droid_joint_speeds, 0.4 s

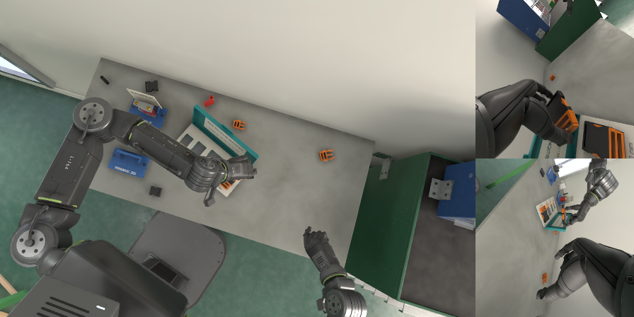R joints 77 99 -81 123 113 -40 -80, 433 -346 1022, 55 -9 -83, 16 99 0, 44, tips 13 1 105, 12 77 105, 5 37 62, -9 34 56, -19 34 49. L joints 80 23 -87 113 49 -67 42, 474 -59 982, 15 7 -99, -64 77 -5, 47, tips 13 2 104, 13 -78 105, 5 -38 52, -8 -36 46, -18 -35 42. Torso joints 733. Base. Camera 370 -91 1911, 14 7 -99, 56 -83 2

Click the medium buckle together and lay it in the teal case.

[0.00, 0.00, 0.00, 0.00, 0.00, 0.00, 0.00, 0.46, 0.000, 0.000, 0.000, 0.000, 0.000, 0.000, 0.000, 0.000, 0.000, 0.000, 0.000, 0.000, 0.000, 0.000, 0.000, 0.19, 0.17, -0.40, 0.27, -0.25, -0.22, 0.95, 0.60, 0.000, 0.000, 0.000, 0.000, 0.000, 0.000, 0.000, 0.000, 0.000, 0.000, 0.000, 0.000, 0.000, 0.000, 0.000, -0.001, 0.000, 0.000, 0.000]
